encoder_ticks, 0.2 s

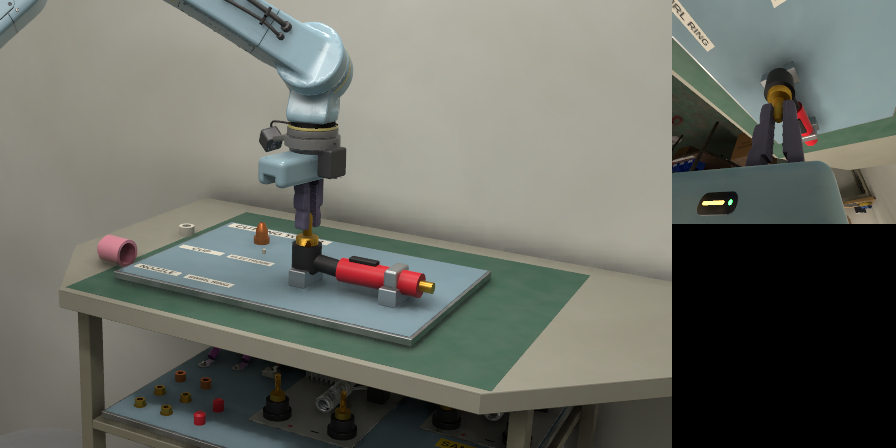R joints 28 42 -28 84 2 69 23, 474 -405 99, 0 -1 -100, 98 -21 0, 10. Torso joints 492. Camera -591 -971 443, 86 43 -28, 46 -89 4
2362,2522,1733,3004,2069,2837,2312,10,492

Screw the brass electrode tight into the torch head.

2317,2545,1643,3000,2134,2866,2570,0,492
